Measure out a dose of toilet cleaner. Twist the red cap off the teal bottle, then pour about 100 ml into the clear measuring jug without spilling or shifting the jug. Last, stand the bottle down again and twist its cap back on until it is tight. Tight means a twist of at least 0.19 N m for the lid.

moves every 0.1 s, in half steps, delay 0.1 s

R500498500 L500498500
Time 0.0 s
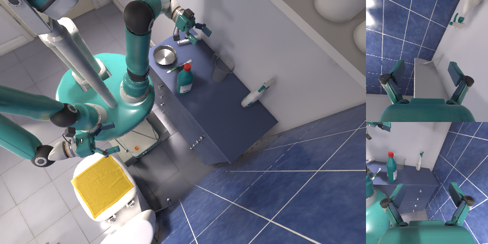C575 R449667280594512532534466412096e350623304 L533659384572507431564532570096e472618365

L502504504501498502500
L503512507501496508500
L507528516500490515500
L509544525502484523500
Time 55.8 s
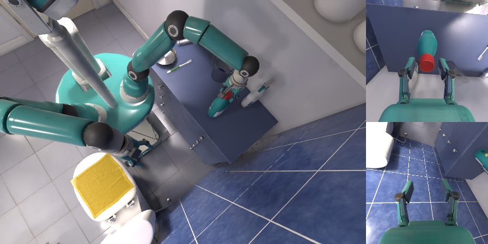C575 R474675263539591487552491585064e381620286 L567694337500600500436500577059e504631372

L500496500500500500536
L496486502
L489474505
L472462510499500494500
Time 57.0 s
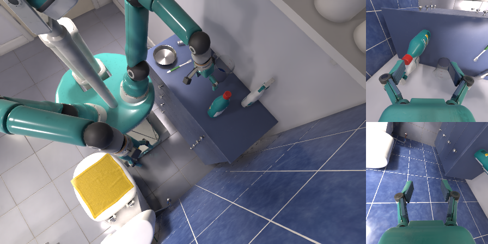C575 R473675263539591487552491585064e381620286 L538681346532594491440528575096e468623399

hold
hold
hold
hold
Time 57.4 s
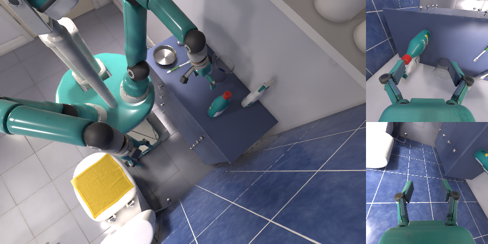C575 R474675263539591487552491585064e381620286 L537681346533594490441529575096e466623402

hold
hold
hold
hold
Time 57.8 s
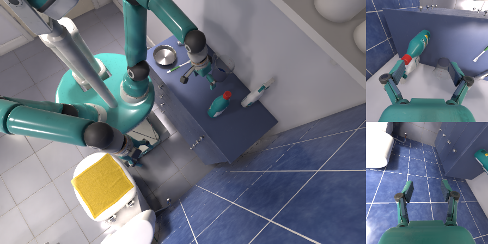C575 R474675263539591487552491585064e381620286 L537681346533594490440529575096e466623401

hold
hold
hold
hold
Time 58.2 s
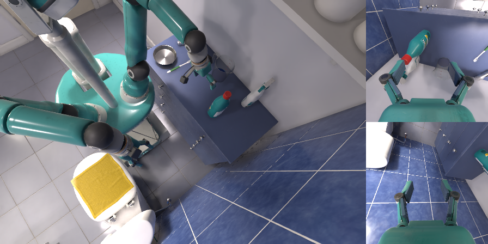C575 R474675263539591487552491585064e381620286 L537681346533594490440529575096e466623401

hold
hold
hold
hold
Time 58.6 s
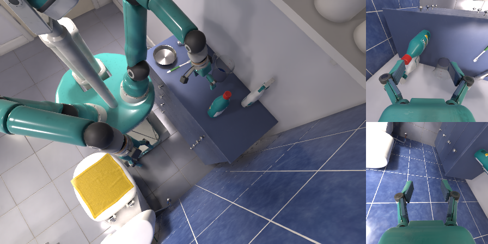C575 R474675263539591487552491585064e381620286 L537681346533594490440529575096e466623401

done
